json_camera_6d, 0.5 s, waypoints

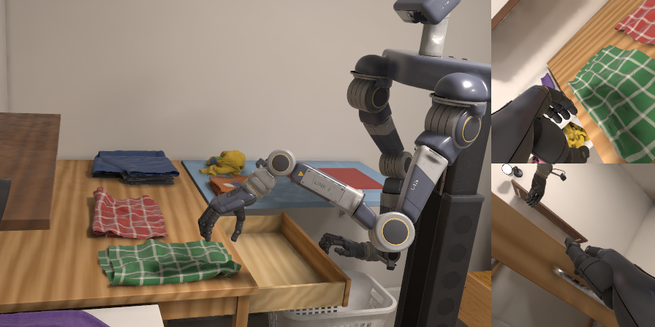R 259 317 1788, -86 50 -11, -43 -82 -38, 0, tips 64 95 80, 23 78 104, 5 84 111, -13 76 104, -33 75 93. L -61 176 1358, -16 95 26, 98 12 15, 51, tips 14 -14 124, 21 -79 125, 4 -80 125, -12 -80 121, -28 -82 110. Base. Camera 1493, 9 -96 -27
{"right": {"position": [0.259, 0.317, 1.788], "rotation": [0.282, 0.283, -0.917, -0.431, -0.816, -0.384], "gripper": 0.000, "thumb": [0.064, 0.095, 0.080], "index": [0.023, 0.078, 0.104], "middle": [0.005, 0.084, 0.111], "ring": [-0.013, 0.076, 0.104], "little": [-0.033, 0.075, 0.093]}, "left": {"position": [-0.061, 0.176, 1.358], "rotation": [-0.110, -0.279, 0.954, 0.981, 0.124, 0.150], "gripper": 0.051, "thumb": [0.014, -0.014, 0.124], "index": [0.021, -0.079, 0.125], "middle": [0.004, -0.080, 0.125], "ring": [-0.012, -0.080, 0.121], "little": [-0.028, -0.082, 0.110]}, "base": [0.000, 0.000, 0.000]}

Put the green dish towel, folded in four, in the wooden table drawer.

{"right": {"position": [0.257, 0.262, 1.781], "rotation": [0.323, 0.279, -0.904, -0.571, -0.705, -0.421], "gripper": 0.000, "thumb": [0.064, 0.095, 0.080], "index": [0.023, 0.081, 0.105], "middle": [0.005, 0.084, 0.111], "ring": [-0.013, 0.078, 0.105], "little": [-0.032, 0.068, 0.091]}, "left": {"position": [-0.060, 0.176, 1.358], "rotation": [-0.110, -0.279, 0.954, 0.981, 0.125, 0.150], "gripper": 0.051, "thumb": [0.015, -0.014, 0.124], "index": [0.021, -0.079, 0.125], "middle": [0.004, -0.080, 0.125], "ring": [-0.012, -0.080, 0.121], "little": [-0.028, -0.082, 0.109]}, "base": [0.000, 0.000, 0.000]}
